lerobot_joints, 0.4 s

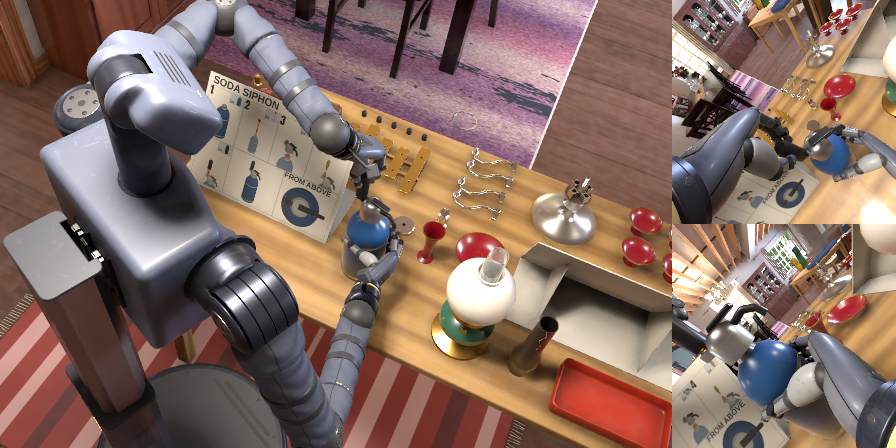R joints 3 25 -38 88 -144 -9 -108, 520 -56 143, 36 92 -13, 93 -37 1, 94, tips 16 -11 123, 21 98 126, 4 98 125, -12 97 122, -26 93 108. L joints 100 15 -109 107 56 -75 101, 514 -14 310, 0 1 -100, -100 0 0, 18, tips 16 -30 124, 24 -62 125, 7 -64 125, -9 -40 60, -20 -39 54. Torso joints 826. Base. Camera -195 -606 1392, 43 40 -81, 75 -65 8
{"right_j1.pos": 2.9, "right_j2.pos": 25.3, "right_j3.pos": -37.6, "right_j4.pos": 87.7, "right_j5.pos": -143.8, "right_j6.pos": -9.4, "right_j7.pos": -108.1, "right_grip.pos": 98, "right_thumb_x.pos": 15.6, "right_thumb_y.pos": -11.0, "right_thumb_z.pos": 123.4, "right_index_x.pos": 21.4, "right_index_y.pos": 97.8, "right_index_z.pos": 125.5, "right_middle_x.pos": 4.3, "right_middle_y.pos": 97.8, "right_middle_z.pos": 125.3, "right_ring_x.pos": -12.2, "right_ring_y.pos": 96.8, "right_ring_z.pos": 122.0, "right_little_x.pos": -26.5, "right_little_y.pos": 93.4, "right_little_z.pos": 107.6, "left_j1.pos": 100.2, "left_j2.pos": 15.3, "left_j3.pos": -109.3, "left_j4.pos": 107.4, "left_j5.pos": 56.4, "left_j6.pos": -75.4, "left_j7.pos": 100.8, "left_grip.pos": 19, "left_thumb_x.pos": 16.1, "left_thumb_y.pos": -30.1, "left_thumb_z.pos": 123.8, "left_index_x.pos": 23.7, "left_index_y.pos": -62.3, "left_index_z.pos": 125.1, "left_middle_x.pos": 6.6, "left_middle_y.pos": -63.6, "left_middle_z.pos": 125.0, "left_ring_x.pos": -9.4, "left_ring_y.pos": -39.8, "left_ring_z.pos": 59.9, "left_little_x.pos": -20.5, "left_little_y.pos": -39.3, "left_little_z.pos": 54.2, "t1.pos": 825.6, "forward.pos": 0.0, "left.pos": 0.0, "turn_left.pos": 0.0}

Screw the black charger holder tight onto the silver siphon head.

{"right_j1.pos": 3.1, "right_j2.pos": 25.4, "right_j3.pos": -38.2, "right_j4.pos": 86.8, "right_j5.pos": -143.7, "right_j6.pos": -9.7, "right_j7.pos": -107.8, "right_grip.pos": 83, "right_thumb_x.pos": 11.4, "right_thumb_y.pos": 16.8, "right_thumb_z.pos": 127.3, "right_index_x.pos": 20.1, "right_index_y.pos": 77.3, "right_index_z.pos": 126.7, "right_middle_x.pos": 4.1, "right_middle_y.pos": 87.1, "right_middle_z.pos": 125.3, "right_ring_x.pos": -12.0, "right_ring_y.pos": 91.9, "right_ring_z.pos": 122.6, "right_little_x.pos": -26.1, "right_little_y.pos": 92.5, "right_little_z.pos": 108.2, "left_j1.pos": 100.9, "left_j2.pos": 25.9, "left_j3.pos": -111.6, "left_j4.pos": 106.6, "left_j5.pos": 65.7, "left_j6.pos": -43.6, "left_j7.pos": 50.6, "left_grip.pos": 3, "left_thumb_x.pos": 16.0, "left_thumb_y.pos": -50.2, "left_thumb_z.pos": 116.9, "left_index_x.pos": 22.2, "left_index_y.pos": -51.2, "left_index_z.pos": 121.1, "left_middle_x.pos": 5.6, "left_middle_y.pos": -52.7, "left_middle_z.pos": 120.1, "left_ring_x.pos": -10.4, "left_ring_y.pos": -40.8, "left_ring_z.pos": 56.9, "left_little_x.pos": -20.8, "left_little_y.pos": -40.3, "left_little_z.pos": 51.4, "t1.pos": 826.8, "forward.pos": -0.1, "left.pos": 0.0, "turn_left.pos": 0.0}
